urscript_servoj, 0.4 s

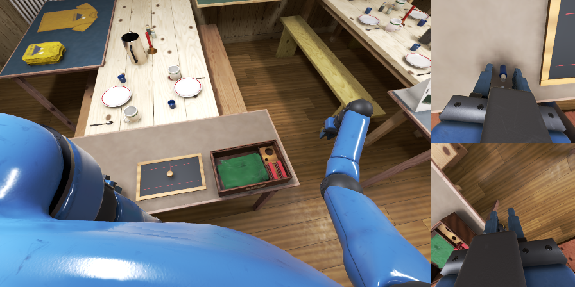R joints 11 40 60 3 -90 -16, 688 -327 162, 17 1 -98, 8 -100 0, 22. L joints 75 -5 103 7 -94 -64, 194 538 42, 14 3 -99, 19 -98 0, 42. Torso joints 723. Base. Camera 95 20 867, 49 15 -86, 29 -96 0
servoj([0.1985, 0.6964, 1.0390, 0.0470, -1.5670, -0.2779]) # right
rq_move(196) # right
servoj([1.3129, -0.0814, 1.7893, 0.1265, -1.6460, -1.1127]) # left
rq_move(141) # left
set_torso([0.723])
set_base([0.000, 0.000, 0.0000])

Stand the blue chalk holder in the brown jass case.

servoj([1.3134, -0.0813, 1.7899, 0.1264, -1.6469, -1.1127]) # left
rq_move(149) # left
set_base([0.000, 0.000, -0.0002])
